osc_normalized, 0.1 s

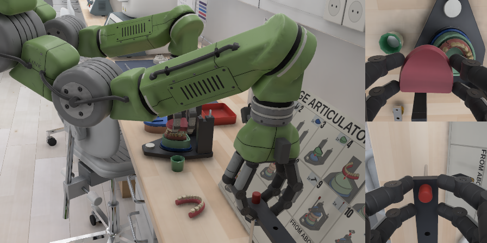R 437 -435 1011, 0 0 -100, 100 -1 0, 21, tips 18 -19 145, 18 18 145, -18 19 145, -18 -19 145. L 438 16 954, 0 0 -100, 7 100 0, 47, tips 18 32 146, 18 -31 146, -18 -38 146, -18 39 146. Base. Camera 150 -924 1396, 27 87 -41, 96 -28 4

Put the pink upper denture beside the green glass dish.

[0.000, 0.000, 0.000, 0.000, 0.000, 0.000, 0.90, 0.000, 0.000, 0.000, 0.000, 0.000, 0.000, 0.000, 0.000, 0.000, 0.000, 0.000, 0.000, 0.000, -0.152, -0.037, 0.003, -0.002, -0.124, 0.49, 0.000, 0.000, 0.000, 0.000, 0.000, 0.000, 0.000, 0.000, 0.000, 0.000, 0.000, 0.000, 0.000, 0.000, 0.000]
